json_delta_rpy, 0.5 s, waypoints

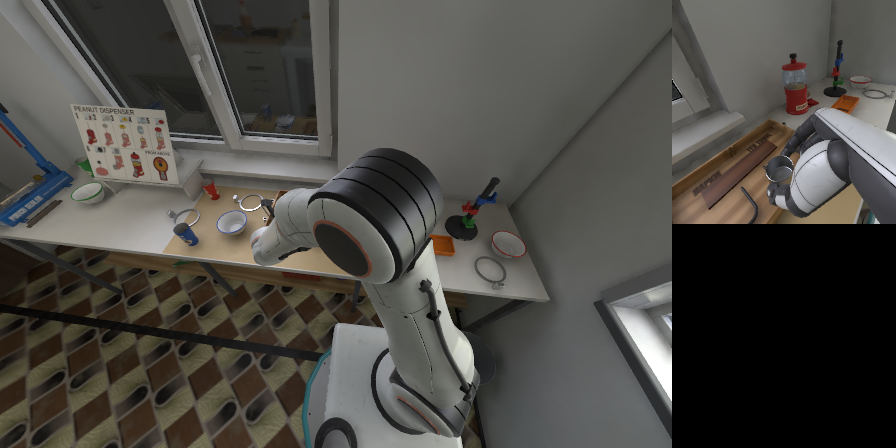R 526 320 931, 60 27 -75, 42 -91 1, 27, tips 21 33 176, 22 99 177, 9 63 89, -14 60 79, -31 59 72. Base. Camera 16 167 1589, 61 7 -79, 11 -99 0

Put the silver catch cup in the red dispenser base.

{"arm": {"position": {"x": 64.4, "y": -89.9, "z": 48.1}, "rotation": {"roll": 0.0, "pitch": -0.5, "yaw": 0.5}, "grip": 0.09, "thumb": {"thumb_x": 0.9, "thumb_y": 10.4, "thumb_z": -1.8}, "index": {"index_x": 0.9, "index_y": -8.7, "index_z": -1.5}, "middle": {"middle_x": 0.0, "middle_y": -0.6, "middle_z": 0.3}, "ring": {"ring_x": -0.2, "ring_y": -0.3, "ring_z": 0.0}, "little": {"little_x": 0.8, "little_y": -0.3, "little_z": 0.4}}, "base": {"forward": -0.1, "left": -0.1, "turn_left": 0.0}}
